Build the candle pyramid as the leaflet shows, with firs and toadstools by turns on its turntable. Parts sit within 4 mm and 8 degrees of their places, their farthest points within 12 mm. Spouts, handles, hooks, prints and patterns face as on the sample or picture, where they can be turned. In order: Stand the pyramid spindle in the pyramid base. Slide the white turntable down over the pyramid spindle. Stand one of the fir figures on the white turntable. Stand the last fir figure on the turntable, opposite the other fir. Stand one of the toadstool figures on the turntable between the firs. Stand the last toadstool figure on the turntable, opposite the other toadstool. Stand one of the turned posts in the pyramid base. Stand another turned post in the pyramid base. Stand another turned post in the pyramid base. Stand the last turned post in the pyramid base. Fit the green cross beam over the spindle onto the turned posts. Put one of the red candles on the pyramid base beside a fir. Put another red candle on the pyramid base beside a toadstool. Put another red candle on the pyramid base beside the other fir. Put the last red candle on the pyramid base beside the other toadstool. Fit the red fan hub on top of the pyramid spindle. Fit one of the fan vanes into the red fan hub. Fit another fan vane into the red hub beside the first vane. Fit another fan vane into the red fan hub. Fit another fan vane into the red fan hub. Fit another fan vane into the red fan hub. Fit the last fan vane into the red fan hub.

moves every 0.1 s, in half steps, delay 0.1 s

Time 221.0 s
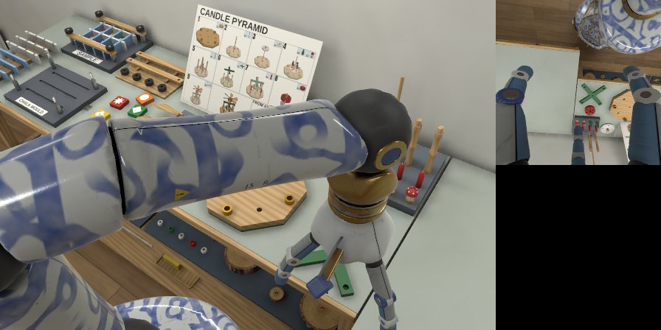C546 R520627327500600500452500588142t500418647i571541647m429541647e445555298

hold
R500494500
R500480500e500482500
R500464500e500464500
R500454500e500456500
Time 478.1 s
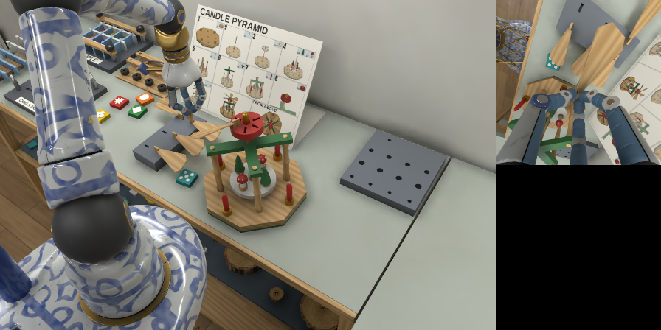C546 R449669472501600500562499578002t500489646i505506646m493505645e421564409

R571436441500500500500e530458450
R571436441e528462451
R572436443
R570438444498498501500
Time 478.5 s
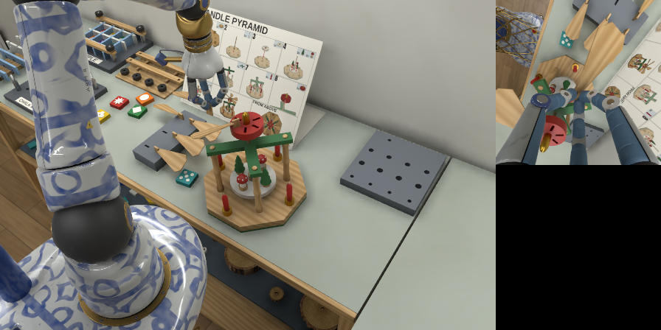C546 R466654458500600501562499579002t500489646i505506646m493505645e427554398

R567442447
R557454454
R543472465
R527494479
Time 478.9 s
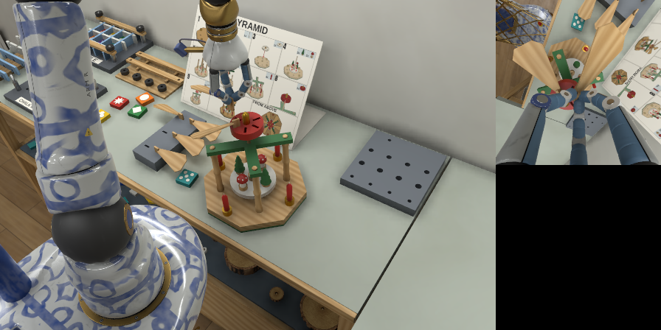C546 R479643447500600500561500579002t500489646i505506646m493505645e433549389

R515510489
R507512496
hold
hold
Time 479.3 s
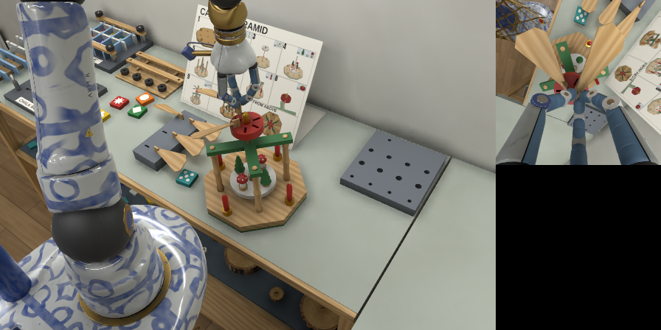C546 R482644444500600500561500579002t500489646i505506646m493505645e435548388

hold
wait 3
R497502499503500497500
R493506498504500492500
R493510498504500492500
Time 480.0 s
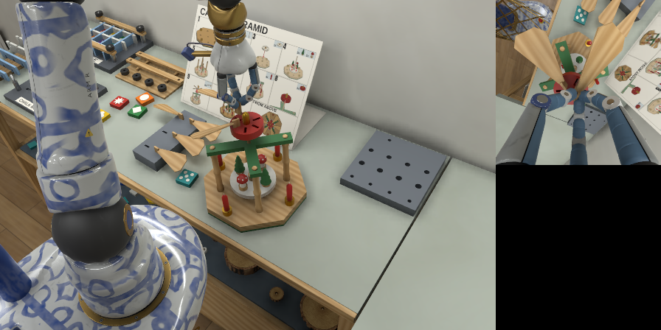C546 R482644444501600500561499579002t500489646i505506646m493505645e435548388

R493514498502502493500
R497514499
R500514500
R500518500
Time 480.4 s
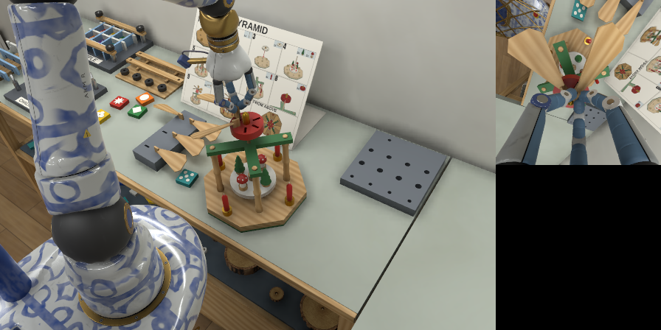C546 R481647444506600502562495579002t500489646i505506646m493505645e433548386

R500520500
R500520500
R502520499
R502516499
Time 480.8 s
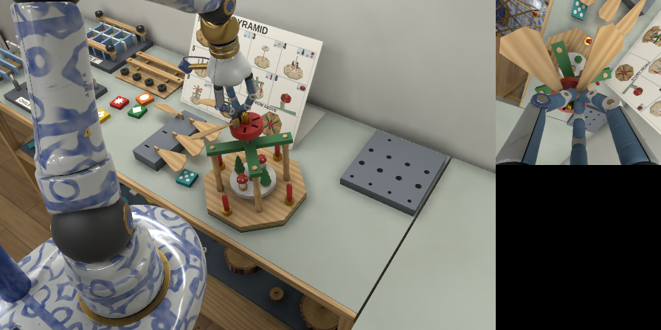C546 R481651444506600502562495579002t500490646i504506646m493505645e433549388

hold
R499502498501500502500t500513494
R502500499499500503500
R503498501499500503500
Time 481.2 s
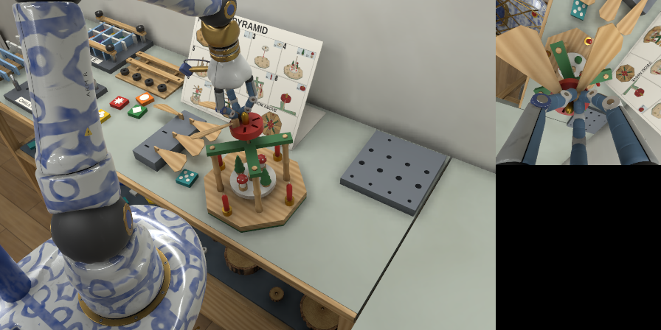C546 R481652444505600502562495579002t500490646i504506646m493506645e433549389

R503496501499500503500
Rt500513493
R500498500501500502500
hold
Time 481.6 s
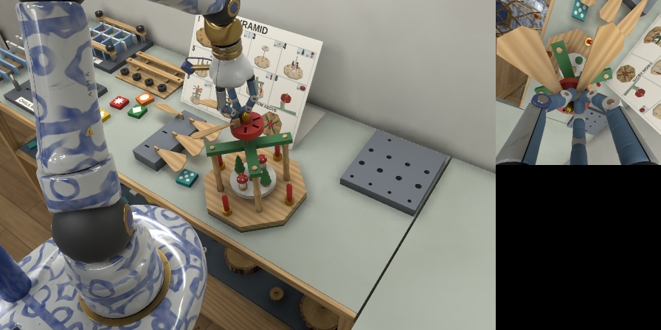C546 R482651444504600501562497579002t500490646i505506646m493506645e434549389

hold
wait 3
Rt500507497i493494495m507495496
Rt500500499i499500500m501500500
Rt500499500i501500500m499500500
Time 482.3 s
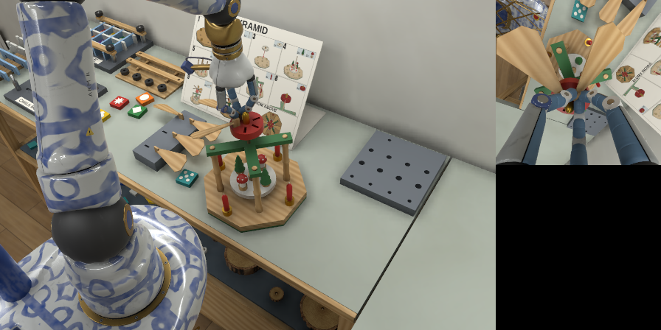C546 R481651444503600502562497579002t500490646i505506646m493506645e434549389

Rt500498500i501501500m499500500
Rt500498500i502501499m498501499
hold
hold
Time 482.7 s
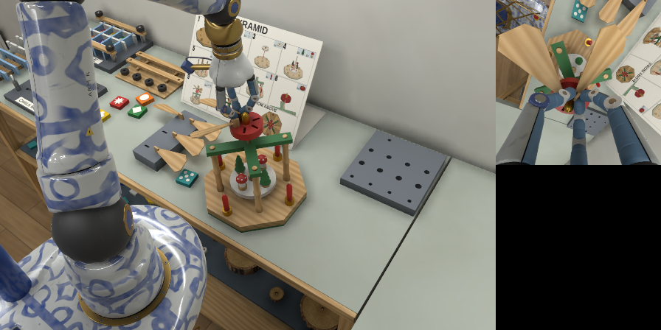C546 R481651444503600502562497579007t500487647i507508646m492507646e434549389

Ri503501500m499500500
Ri504500501m498500501
hold
R500494500i503499501m498500501
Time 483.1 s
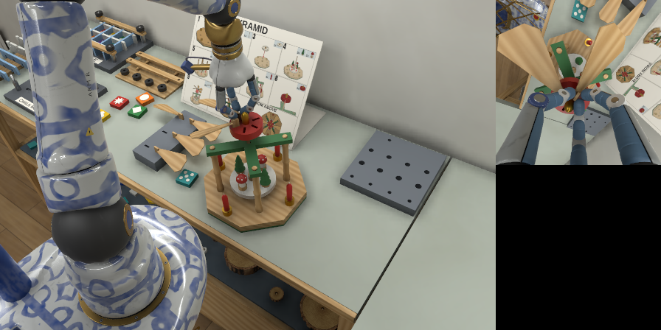C546 R481651444503600502562497579010t500486647i509508646m490507645e434549389

R500484500m498500501
R500478500
R500476500
R500482500
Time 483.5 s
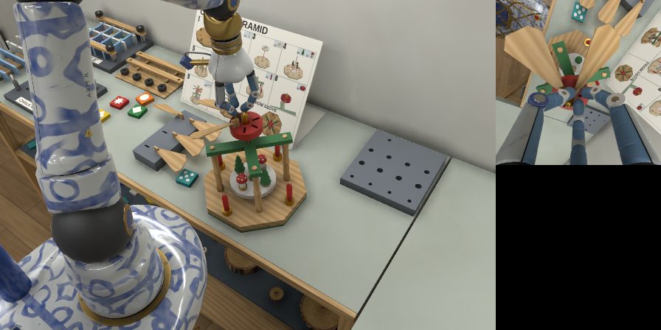C546 R481648444503600502562497579012t500486647i512507647m488507646e434548388

hold
hold
hold
R500486500t500494500i505503500m495503500
R499472504t500489500i510506500m490505500
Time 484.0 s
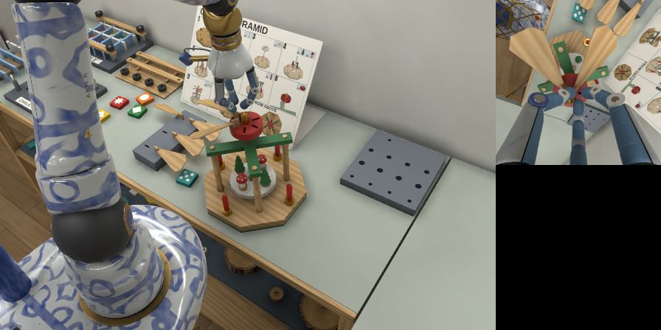C546 R481646444503600502562497579012t500486647i512507647m488507646e434548387

R496466520t500489500m490505500
R495472537498500501500i507504500
R489494558m497502500e490524547
R483518573
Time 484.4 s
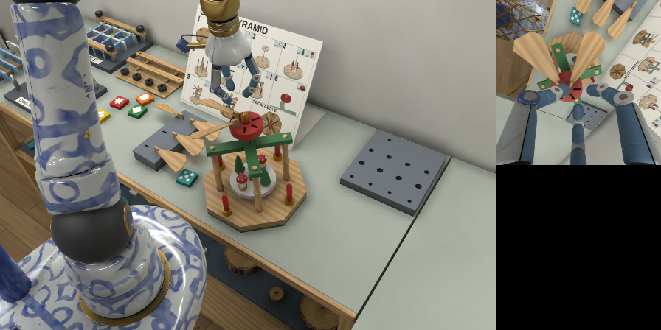C546 R481640449503600501562497579034t500475647i521512647m478512646e434548388

R476540583
R472556584500500500500
R466564584500502500500
R461568580
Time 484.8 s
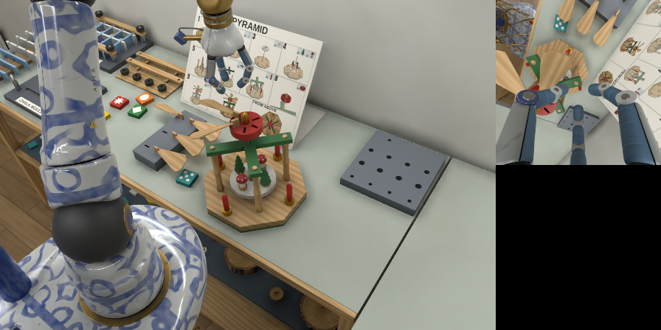C546 R476647466503600500562498579036t500474647i523513647m478513646e432558403

R457570575
R452572572501500502500
R446572568
R441570565
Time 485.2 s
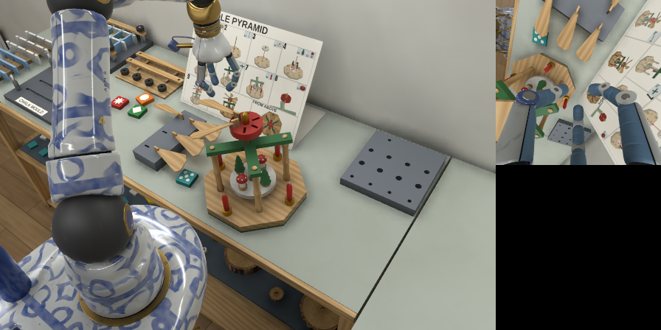C546 R467662483503600499562499578036t500474647i523513647m478513646e430571416

R435568561
R434568557500502500500e474572538
R430570552e474576536
R427568549e476574529
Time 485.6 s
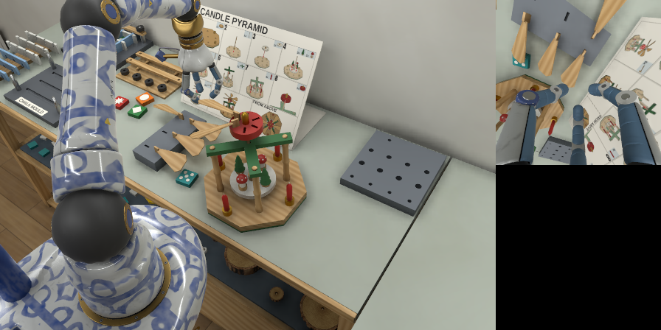C546 R455675495503600498562500578036t500474647i523513647m478513646e426586426

R429560542
R437550533
R453538524501500502500
R471524514
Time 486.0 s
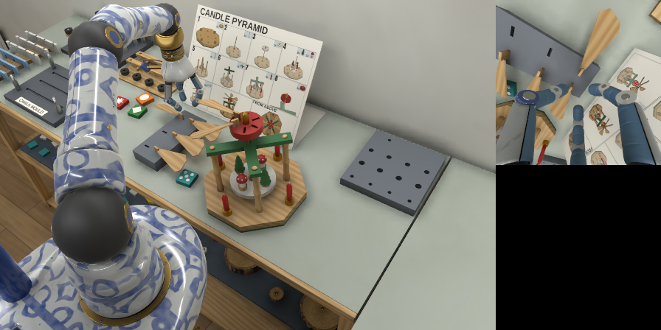C546 R439690505503600498563500578036t500474647i523513647m478513646e421602432

R487510506
R495502504
hold
hold
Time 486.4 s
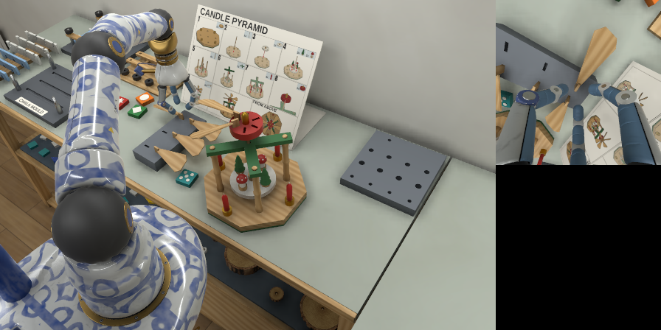C546 R434693507503600498563500578036t500474647i523513647m478513646e421606433

hold
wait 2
R499506498t500505500i496497500m504498500
R501514497502500499500
R500522500t500505500i496497500m504498500
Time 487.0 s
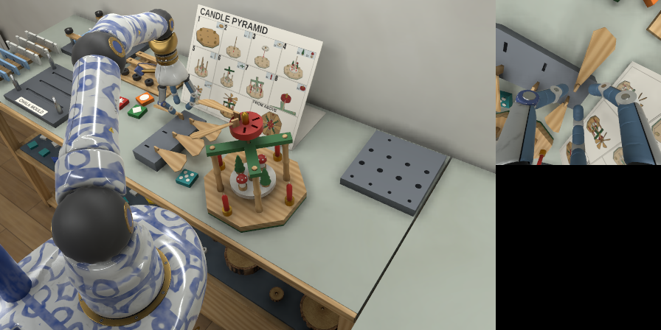C546 R435693508502600498563500578036t500474647i523513647m478513646e421606433

R500524500t500505500i495497500m504498500
R500522500t500505500i495498500m504498500
R499516498t500505500i495498500m504498500
R499508498t500505500i495497500m504497500
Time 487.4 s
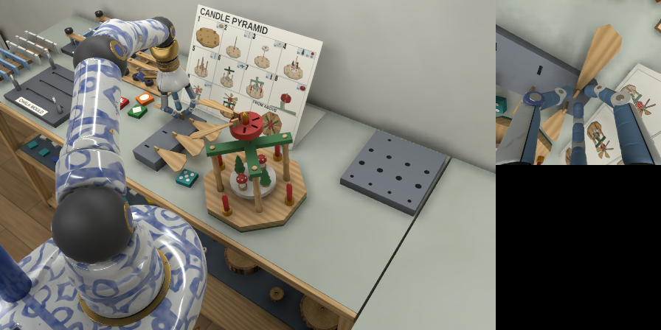C546 R435699508503600498563500578022t500482647i517509647m483510647e421609433

Rt500505500i495497500m504497500
Rt500505500i495496500m504497500
Rt500503500i495496499m504498500
Rt500499500i494496499m505498500
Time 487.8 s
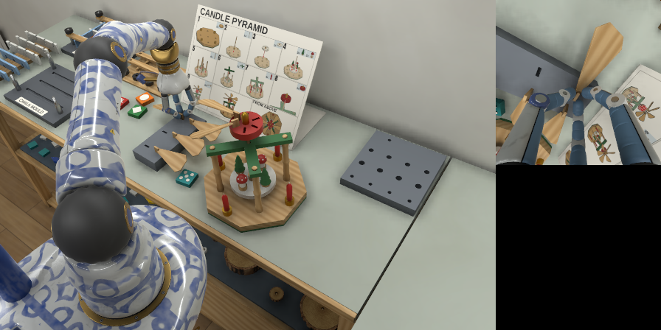C546 R434700507503600498563499578011t500487647i512508648m488507647e421609433

Ri494495499m501500500
Ri494495499
Rt500505498i496496497m504497498
Rt500510496i491493493m510493494
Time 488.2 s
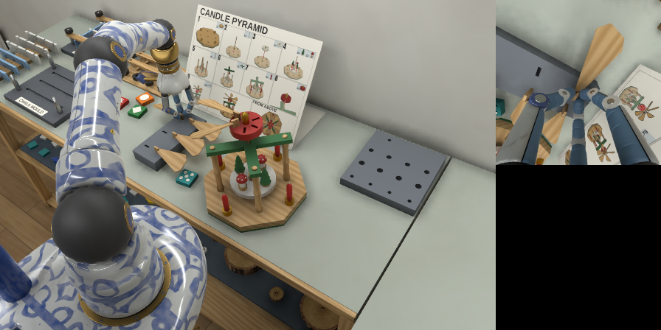C546 R435700507503600499563499578008t500486647i507506648m490506647e421609433

Rt500514493i486490489m516491490
R500498500t500514493i485489489m515491490
R500488500
R502474499500502500500
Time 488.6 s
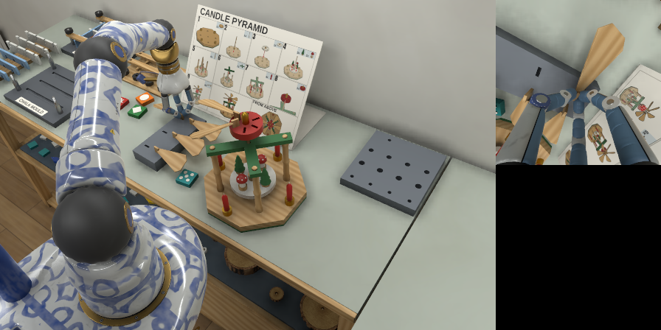C546 R434700507503600499563499578002t500489646i505506646m493505645e421609433

R506464498500504500500
R515460493500508500500
R537454486500516500500
R557452475500522500500
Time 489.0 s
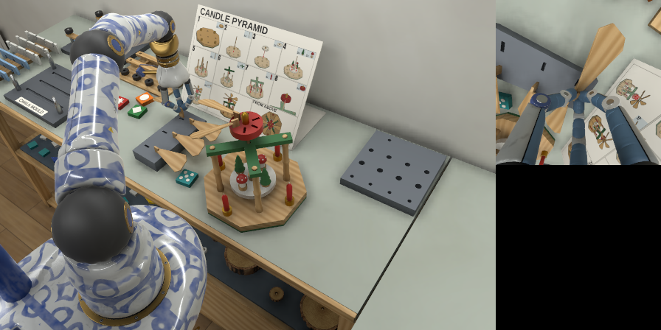C546 R436693507503600499565499576002t500489646i505506646m493505645e421604432

R573448466500526500500
R577444458500528500500
R577442452500530500500e514440477
R576442448500532500500
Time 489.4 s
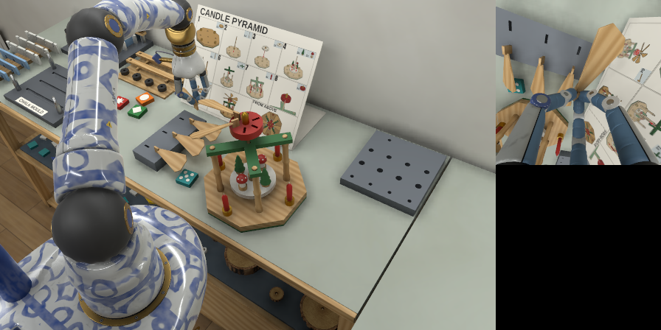C546 R450682500502600499578499562002t500489646i505506646m493505645e425591428

R571442446500530500500
R570442442500530500500
R563442436499530498500
R558442433499530498500
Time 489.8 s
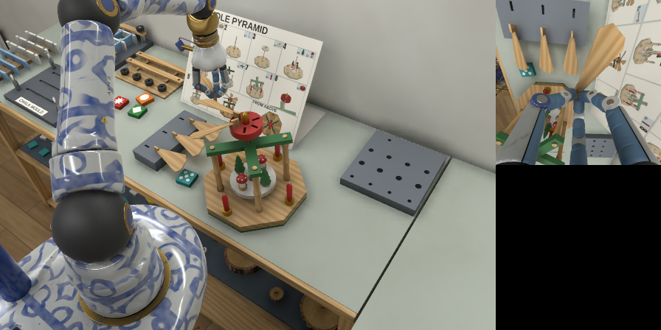C546 R466669488501600500591499542002t500489646i505506646m493505645e429578422

R553440428500530500500
R551440425498530501500
R546440422498530501500
R539442420498530501500e499456452
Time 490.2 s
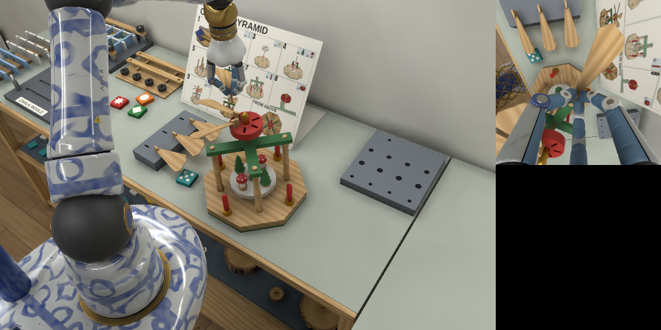C546 R478657472501600501598499520002t500489646i505506646m493505645e431566412

R534444418498530501500e495458451
R529448421498528501500
R522462432498524501500
R515478447498518501500
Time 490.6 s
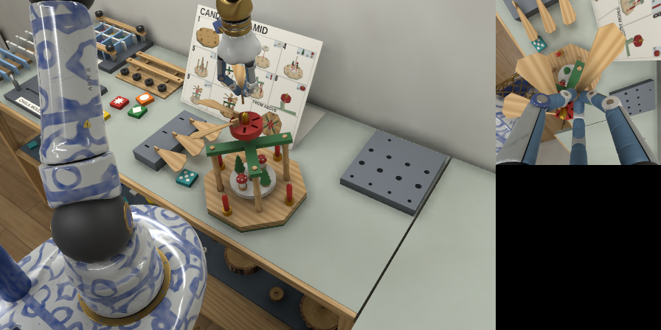C546 R486645454500600501600500498002t500489646i504506646m493505645e431556401

R508498466497512499500
R505510482497508499500
R503510495
hold
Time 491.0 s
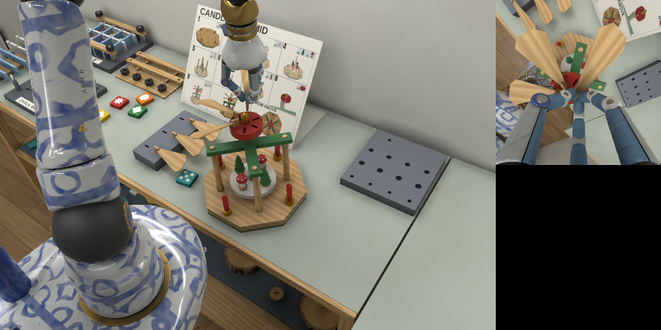C546 R488643446500600500599500487002t500489646i504506646m493505645e431553396

R500500500500500500500
hold
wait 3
R496502501499500496500
R494506500498502492500
